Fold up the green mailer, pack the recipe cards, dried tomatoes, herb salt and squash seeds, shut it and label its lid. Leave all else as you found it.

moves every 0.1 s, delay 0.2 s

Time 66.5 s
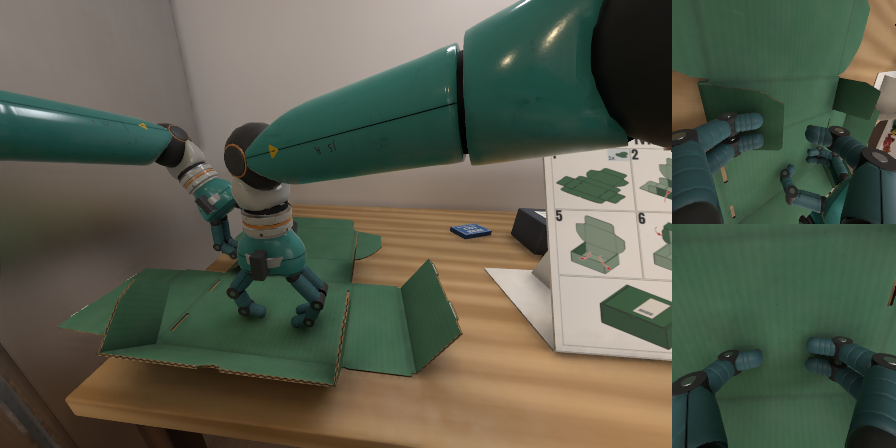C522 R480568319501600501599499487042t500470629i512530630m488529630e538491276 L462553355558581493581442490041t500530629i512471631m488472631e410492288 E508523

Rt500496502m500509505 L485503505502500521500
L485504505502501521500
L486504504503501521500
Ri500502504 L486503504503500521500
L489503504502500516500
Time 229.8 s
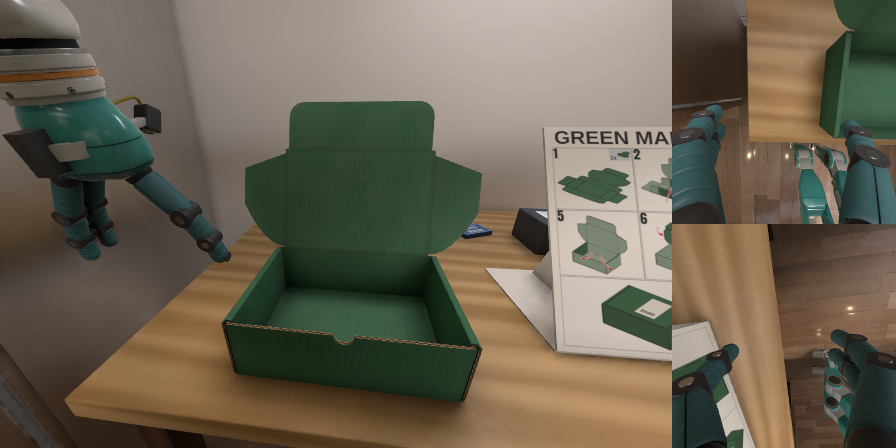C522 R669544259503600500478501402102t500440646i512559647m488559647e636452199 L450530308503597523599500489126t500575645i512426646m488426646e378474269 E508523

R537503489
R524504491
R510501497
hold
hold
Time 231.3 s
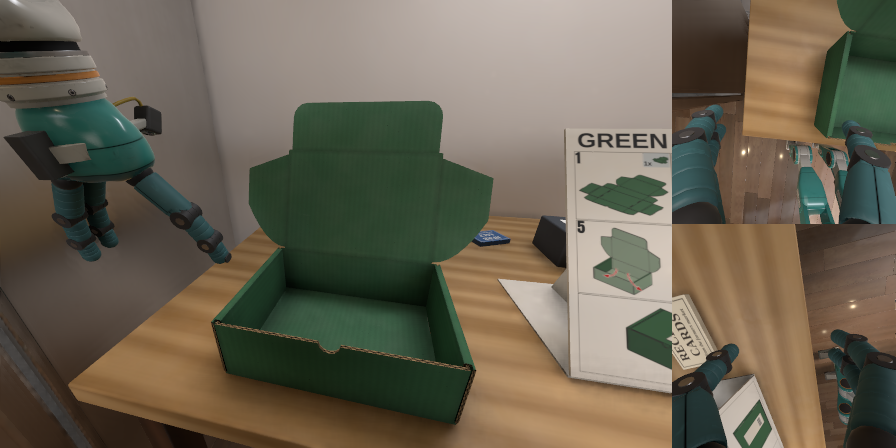C522 R688546252503600498465500406102t500440646i512559647m488559647e635458205 L450531308503597523599500489126t500575645i512426646m488426646e378475271 E508523

B512467536
L500500500 B511469534
B509473530
B507478525
B506483519
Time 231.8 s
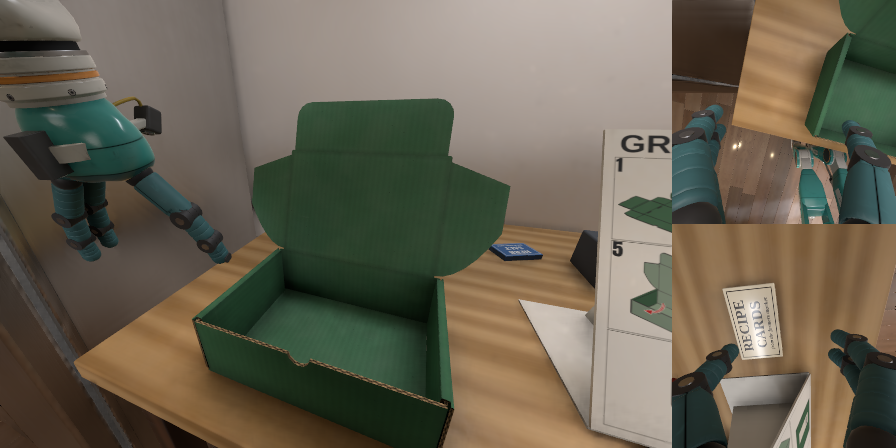C523 R688547252503600498465499406102t500440646i512559647m488559647e635458205 L450531308502597523599500489126t500575645i512426646m488426646e377475270 E508523

B504489513
hold
hold
hold
hold
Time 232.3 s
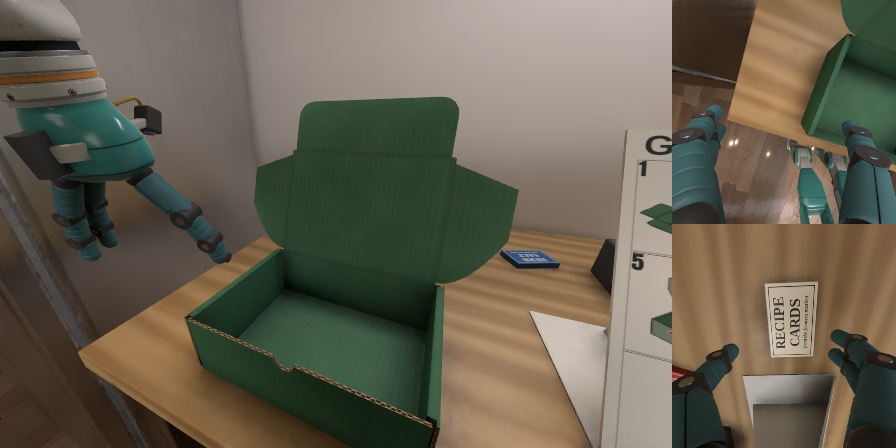C523 R688547252503600498465499406102t500440646i512559647m488559647e636458207 L450531308502597523599500489126t500575645i512426646m488426646e378475269 E508523

hold
hold
hold
hold
R499513501
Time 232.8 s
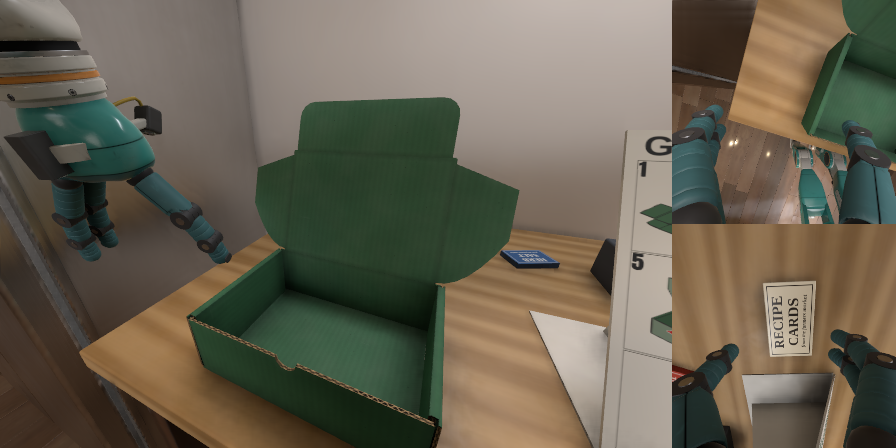C523 R688547252503600498465500406102t500440646i512559647m488559647e636458207 L450531308502597523599500489126t500575645i512426646m488426646e378475269 E508523

R498526502
R498529502
R499524502
R499514501
hold
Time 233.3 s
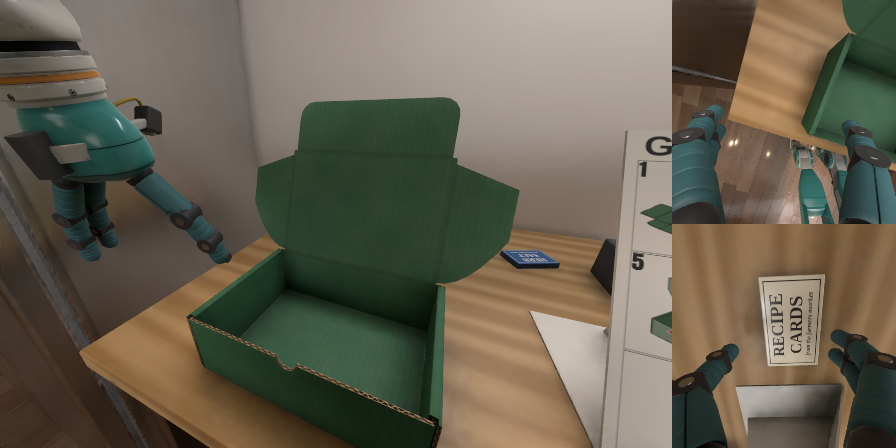C523 R688556253503600498465499406102t500440646i512559647m488559647e636462210 L450531308503597523599500489126t500575645i512426646m488426646e379475269 E508523

R500500500
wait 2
R500501498
R500503497
R500504496
R500504495500501500500
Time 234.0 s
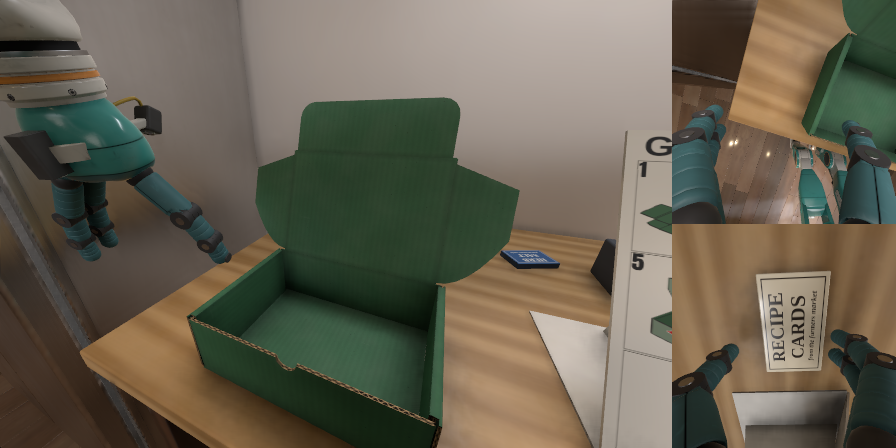C523 R687559253503600498465500406102t500440646i512559647m488559647e637464211 L450531308503597523599500489126t500575645i512426646m488426646e379475269 E508523

R500503495
R500503496
R500503496
R500504497
R500505499
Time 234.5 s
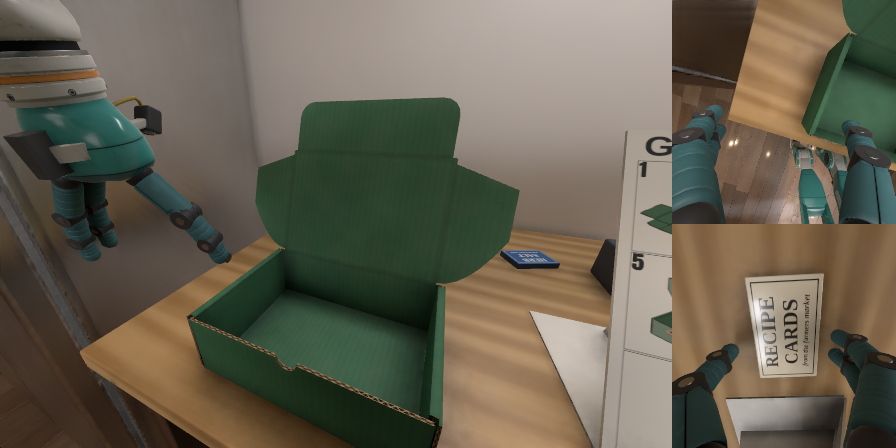C523 R687561250503600498464500407102t500440646i512559647m488559647e637464210 L450531308503597523599500489126t500575645i512426646m488426646e379475269 E508523

R500506500
R500505500
R500505501
R500505501
R500500500
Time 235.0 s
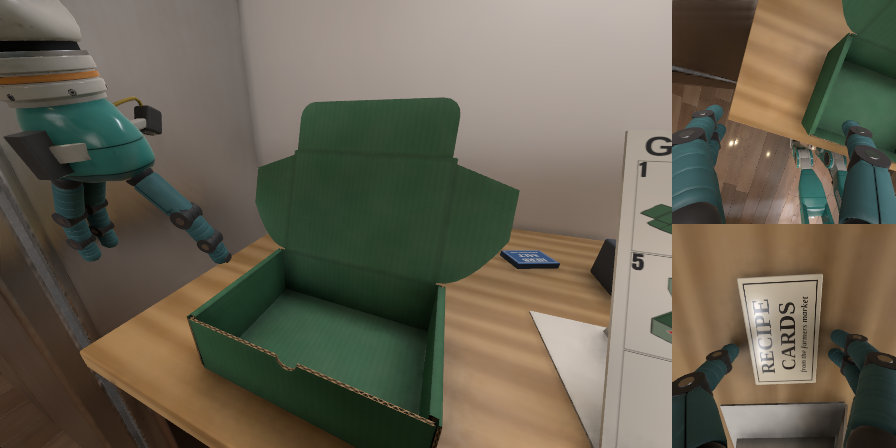C523 R687563249503600498464500407102t500440646i512559647m488559647e637465210 L450531308503597523599500489126t500575645i512426646m488426646e379475269 E508523

hold
hold
hold
hold
hold
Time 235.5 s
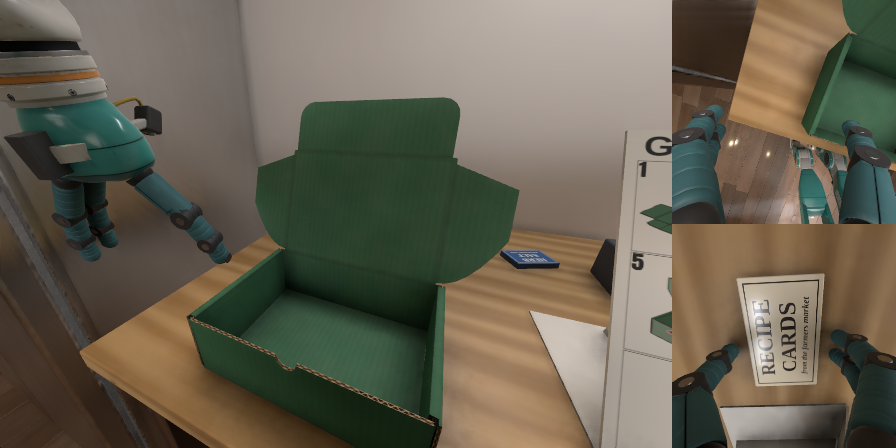C523 R687564250503600498464500407102t500440646i512559647m488559647e637466210 L450531308503597523599500489126t500575645i512426646m488426646e379475269 E508523

Rt500502500m500499500
R500501500t500511500i500491500m500491500
Rt500513500i500489500m500488500
Rt500510500i500489500m500488500
Rt500505500i500489500m500487500
Rt500503500i500495500m500494500
Rt500504500i500495500m500494500
Rt500497500i500498500m500498500
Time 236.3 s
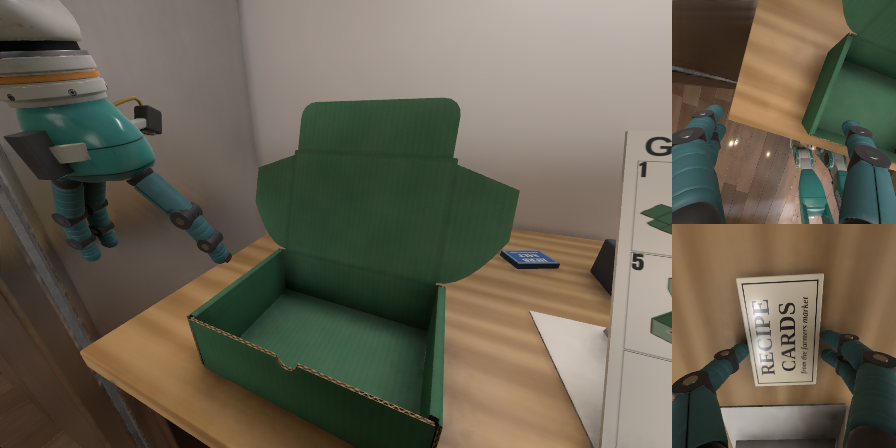C523 R687564250503600498464499407079t500452646i512547647m488549646e637466211 L450531308503597523599500489126t500575645i512426646m488426646e379475269 E508523

Rt500504500i500492499m500492500
Rt500512500i500486499m500487500
Rt500516499i500485499m500485499
Rt500520498i500482498m500482499
hold
hold
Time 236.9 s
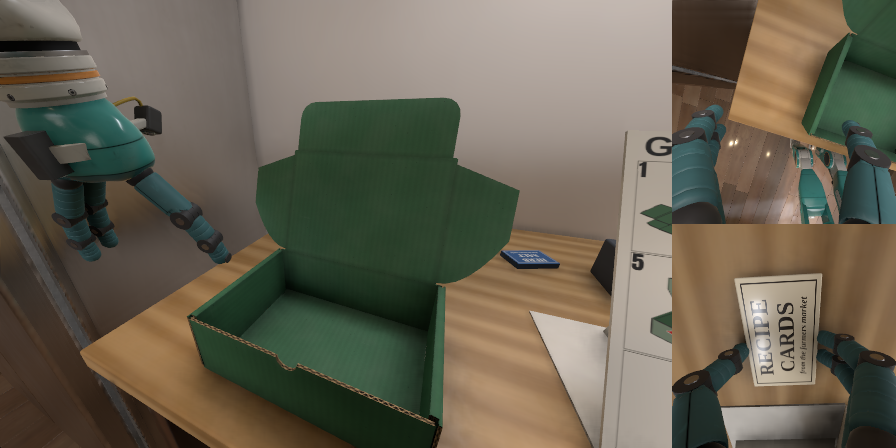C522 R687564250503600498464499407073t500453646i512543646m488543646e637466211 L450531308503597523599500489126t500575645i512426646m488426646e379475269 E508523

R500498501 L494504500
R500494501 L488509500
R500488500 L486510500
R500483497 L488507500
R497478485501499500500 L493504500
R490474474500496500500
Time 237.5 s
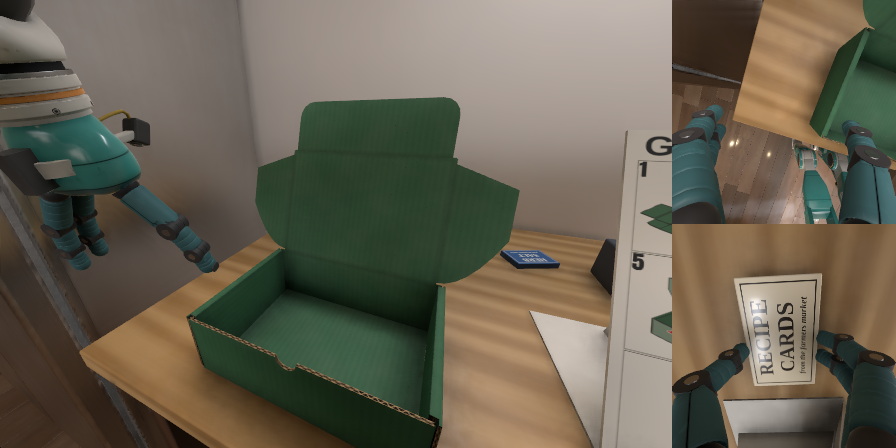C523 R687560250503600498464500407072t500453646i512542646m488542647e637464209 L445534308502597523599500489126t500575645i512426646m488426646e376474266 E508523

R477468471500489500500
R463464475500482500500
R452463484500479500500
R446466494500480500500
R442470502500482500500
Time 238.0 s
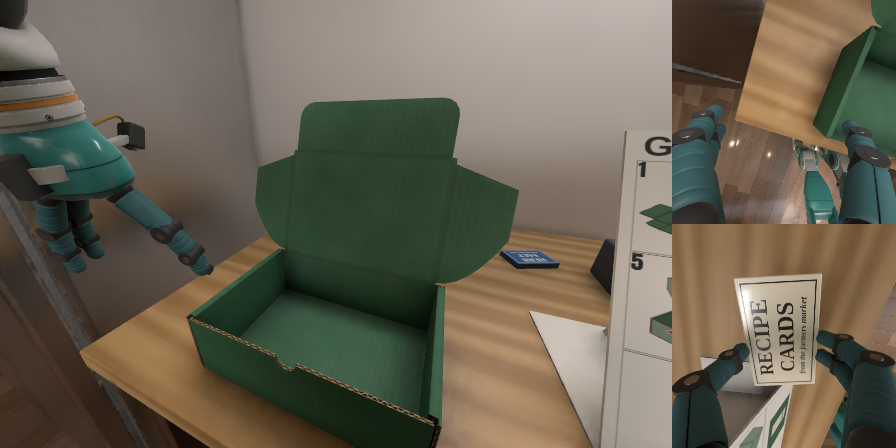C522 R675544237504600500483500401072t500453646i512542646m488542647e634449190 L444535308503597523599500489126t500575645i512426646m488426646e375474265 E508523

R441474507499484501500e489490477 L500500500
R441477511499486501500e493495485
R441479514500486501500e496497493
R441480516500487501500e500499500
R440483518499487501500e504503509
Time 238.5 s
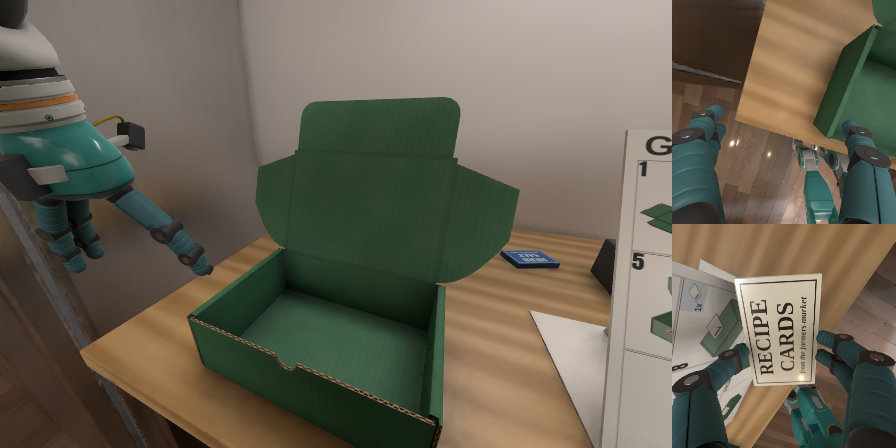C523 R643529240504600501514500401072t500453646i512542646m488542647e627440174 L444535308503597523599500489126t500575645i512426646m488426646e375474265 E508523

R439485520499487501500e508506518
R440487522500488501500
R440487523500488501500
R440490522500488501500
R440491523500488500500
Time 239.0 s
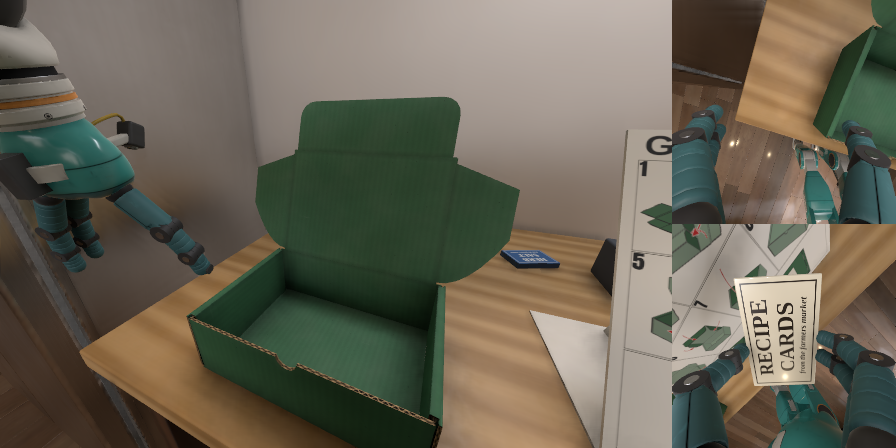C523 R610520251504600502538500407072t500453646i512542646m488542647e630441180 L444534308503597523599500489126t500575645i512426646m488426646e375474265 E508523

R440492524500489500500
R441494525500489501500e498515572
R441496526500488501500e489512575
R441498526500488500500e481512576
R440500526500488500500e471512575
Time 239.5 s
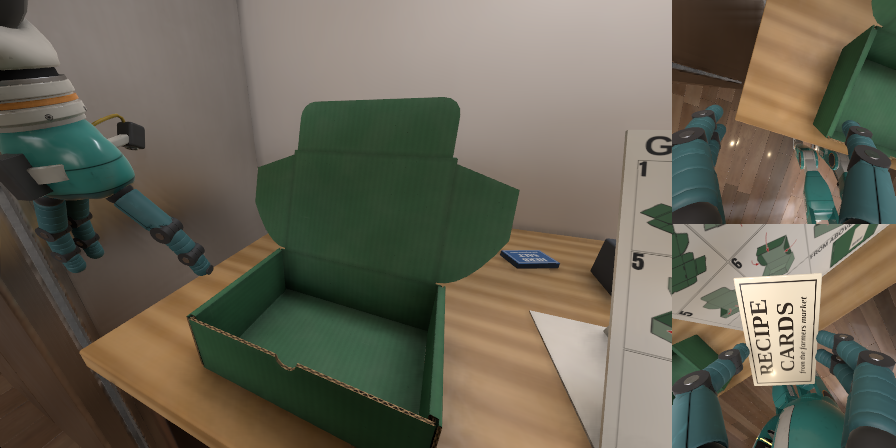C523 R577516264504600502557500418072t500453646i512542646m488542647e634449212 L444535308502597523599500489126t500575645i512426646m488426646e375474265 E508523

R441502526500488501500e464511568
R441503527500488501500e458510562
R442507526500488501500e454510555
R441510526500487501500
R442513527501487500500
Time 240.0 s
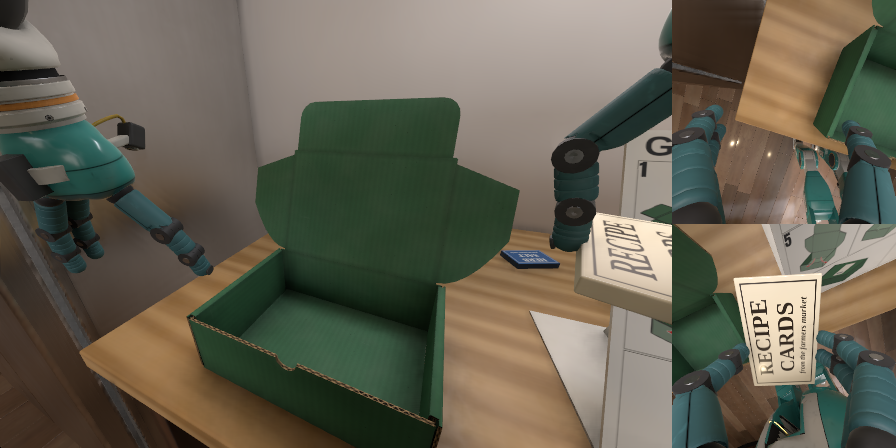C523 R545517279503600502574499433072t500453646i512542646m488542647e617455251 L444535308502597523599500489126t500575645i512426646m488426646e375474265 E508523

R444516527501487500500
R445521526501486501500
R448525525501486501500
R453529522501490501500
R459531519
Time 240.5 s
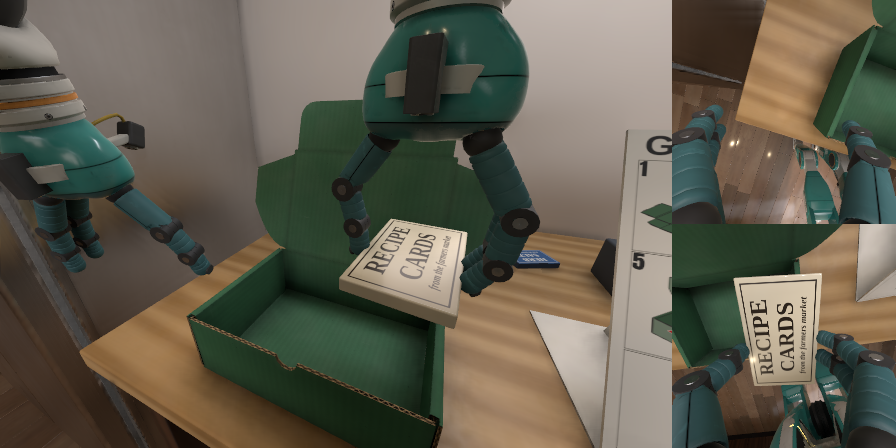C523 R514526294502600503589499454072t500453646i512542646m488542647e588462274 L444534308502597523599500489126t500575645i512426646m488426646e375474265 E508523

R469529515501499501500
R479524511
R490514506
R498504502500500500500
hold
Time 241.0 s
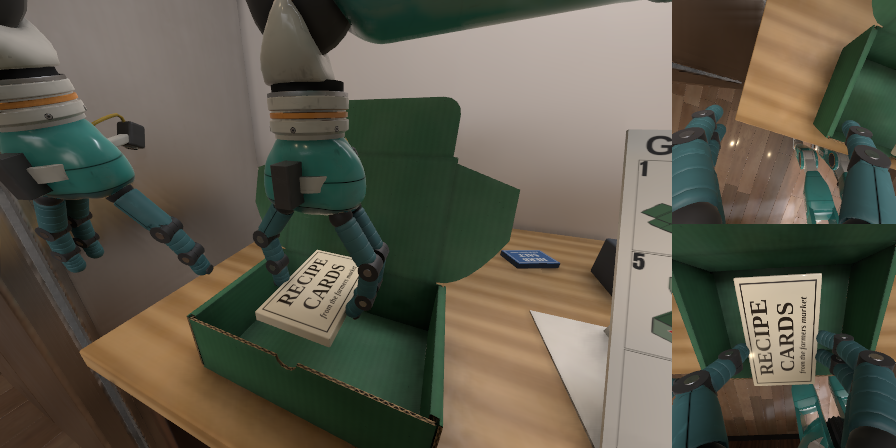C523 R496540302502600504592500460072t500453646i512542646m488542647e567472280 L444534308502597523599500489126t500575645i512426646m488426646e375474265 E508523

hold
R504513506
R506527511
R505537508
R502539504
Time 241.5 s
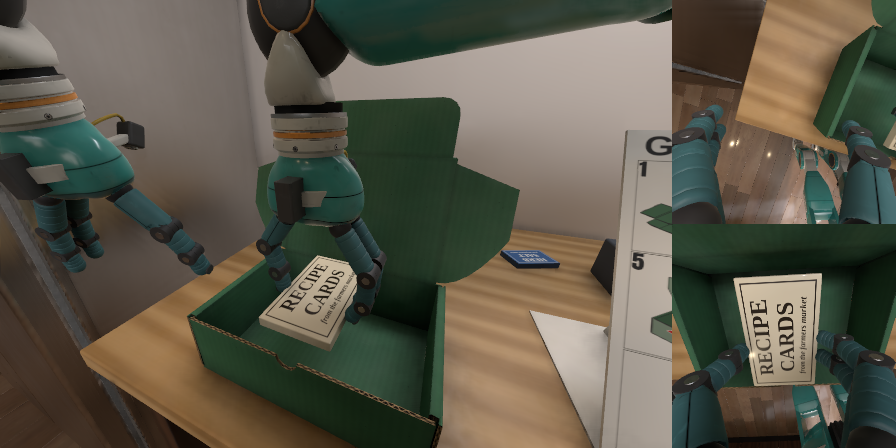C522 R497545304502600504592499460072t500453646i512542646m488542647e566474280 L444535308503597523599500489126t500575645i512426646m488426646e375474265 E508523

R500535501
R500526500
R501518500
R500512500
R500506500
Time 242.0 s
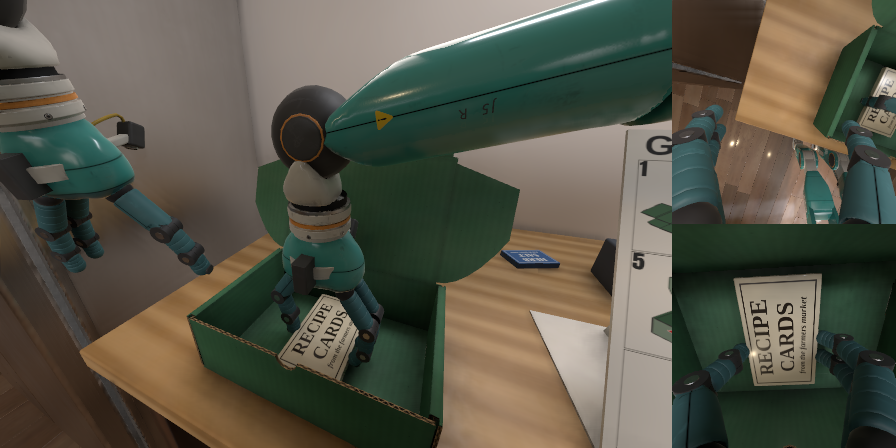C523 R498562305502600503592499460072t500453646i512542646m488542647e565485278 L444534308503597523599500489126t500575645i512426646m488426646e375474265 E508523

Rt500515499i500487499m500487499
Rt500505500i500496500m500496500
Rt500499500i500501500m500501500
Rt500498500i500502500m500502501
Rt500497500i500503500m500503501
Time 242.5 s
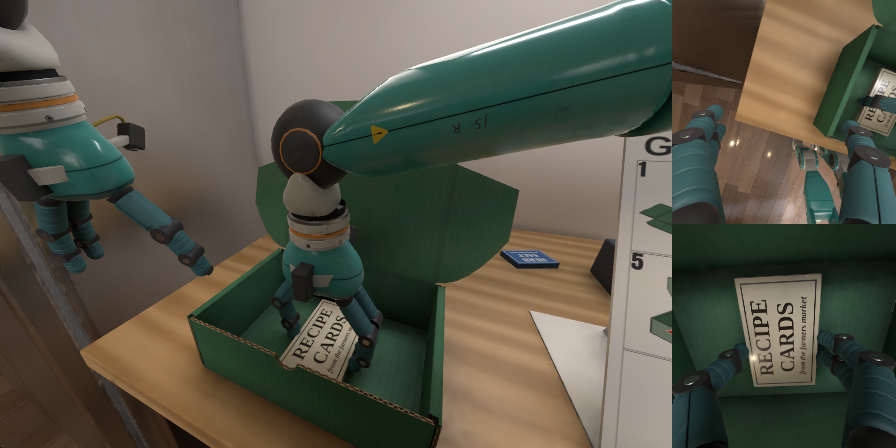C522 R498564306503600503592499460074t500452646i512543647m488543646e564486278 L444535308503597523599500489126t500575645i512426646m488426646e375474265 E508523

Rt500496500i500505500m500505501
Rt500490500i500513500m500513501
Rt500490500i500514500m500516501
Rt500494500i500513500m500518501
Rt500501500i500503500m500518500
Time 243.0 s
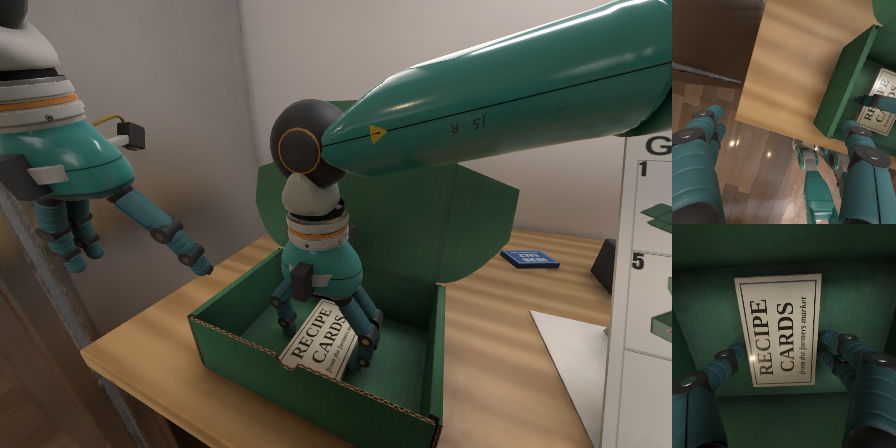C522 R498564306503600503592499460086t500445646i512551647m488545646e564486278 L444535308503597523599500489126t500575645i512426646m488426646e375474265 E508523

Ri500498500m500518499
Rm500515498
Rm500512498
R502504499501500501500t500501500m500507499
Rt500507500i500497500m500496501
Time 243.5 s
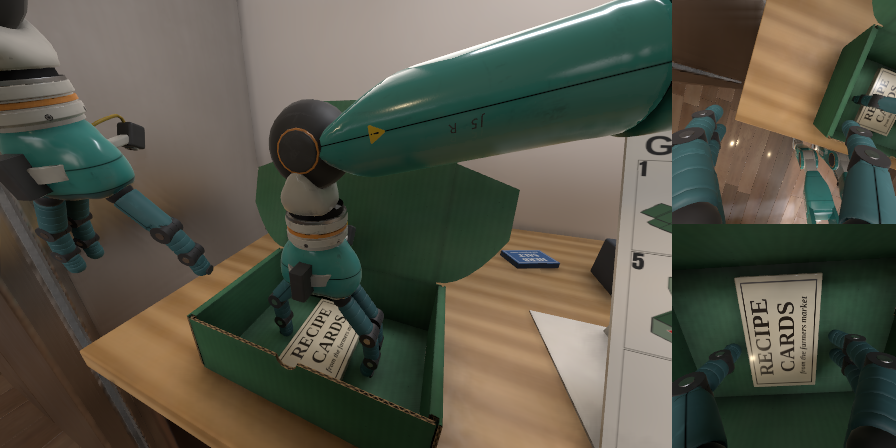C522 R498564306502600503592499460100t500443646i512556647m488562646e563486278 L444535308503597523599500489126t500575645i512426646m488426646e375474265 E508523

R502504500t500514500i500491501m500486502
Rt500521500i500485501m500480503
R502503500t500521500i500484501m500480502
R500496499
R500487499t500507500i500494500m500488501
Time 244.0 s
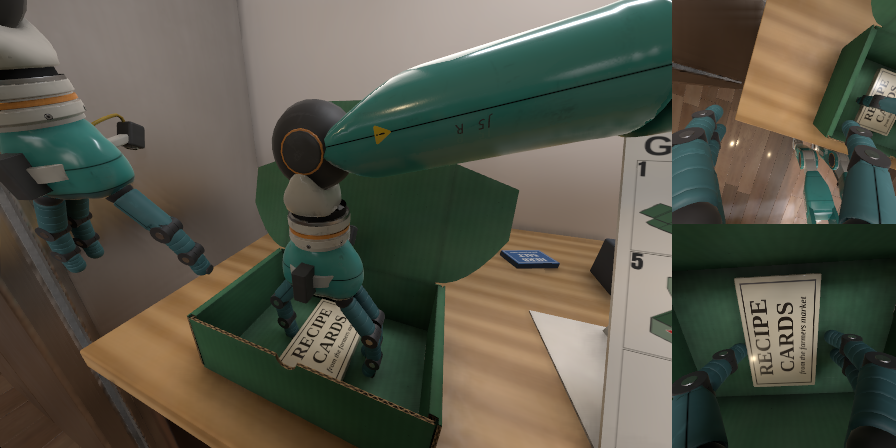C522 R498564306502600504592500460083t500454646i512549647m488559647e564486278 L444534308503597523599500489126t500575645i512426646m488426646e375474265 E508523

R499475499t500501500i500496500m500497500
R499468498t500494500i500502500m500506500
R499465497t500492499i500504499m500508499
R502466496500501500500m500506499
R513471493500507500500t500493499i500504499m500500499
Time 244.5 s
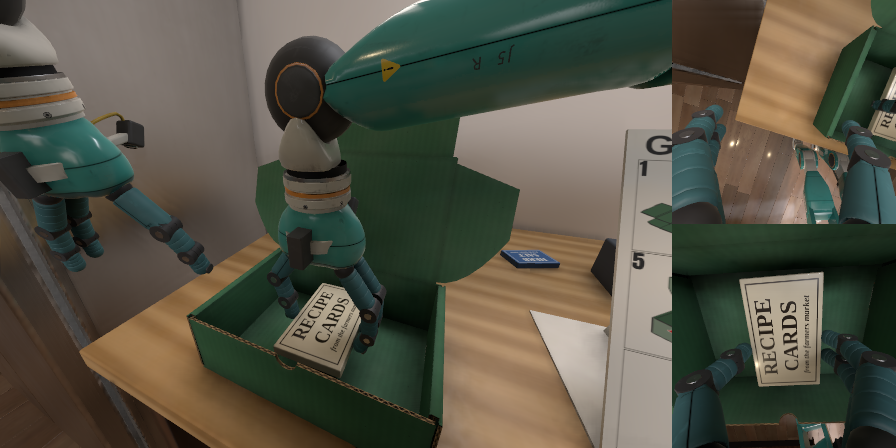C522 R498552305502600504592500460078t500454646i512548647m488551648e566481279 L444534308503597523599500489126t500575645i512426646m488426646e375474265 E508523

R526476489499515500500t500494500i500504500m500500499
R527482489499519500500t500495500
R514491493499512500500m500501500
hold
R499501500i500501500
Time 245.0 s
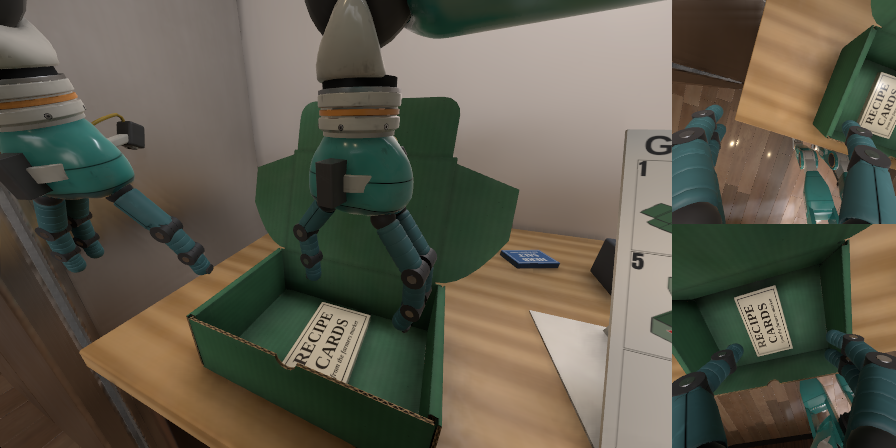C522 R507538300502600504581500441092t500445645i512554646m488554646e576472278 L444534308503597523599500489126t500575645i512426646m488426646e375474265 E508523

R500501501500500500500
hold
R500500500
R503497498500504500500
R513489493500515500500
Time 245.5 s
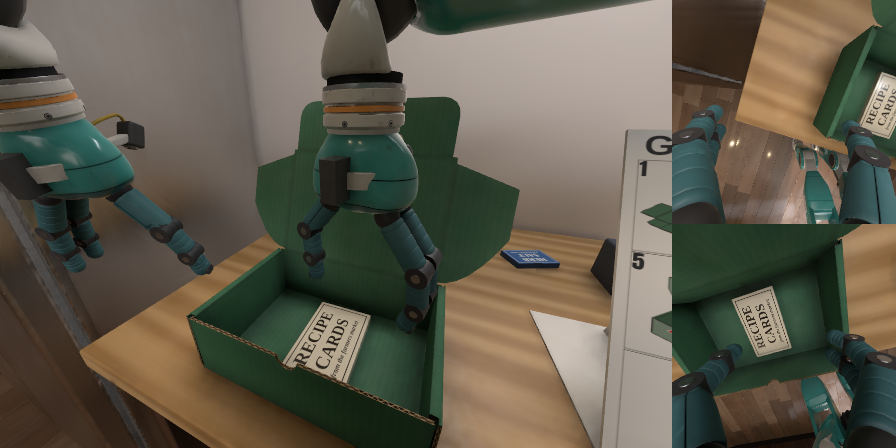C523 R507539300502600503580500441094t500444645i512555647m488555646e577472278 L444534308503597523599500489126t500575645i512426646m488426646e375474265 E508523

R525481488499527500500
R533477485499537500500
R537476485500541500500
R538475485499543500500
R538475485499543500500
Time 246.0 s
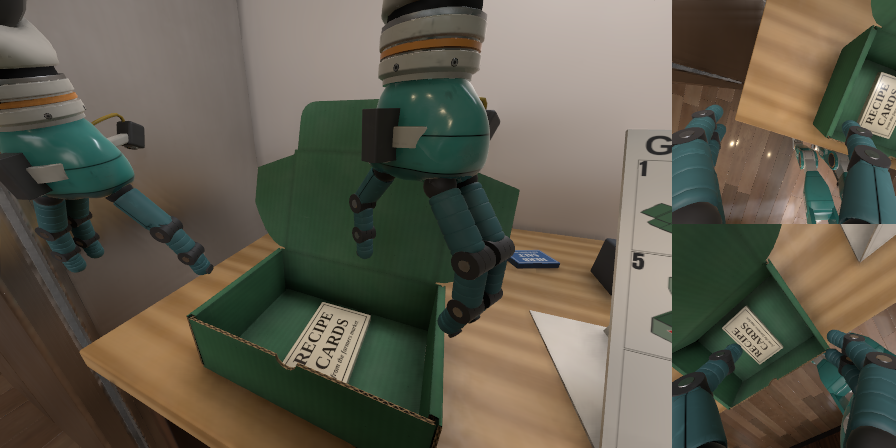C523 R518530295503600502546500411094t500444645i512555647m488555646e586468275 L444534308503597523599500489126t500575645i512426646m488426646e375474265 E508523

R538475485499544500500
R538476484499544500500
R537476485499543500500e531479472
R537476485499543500500
R537475485499544500500
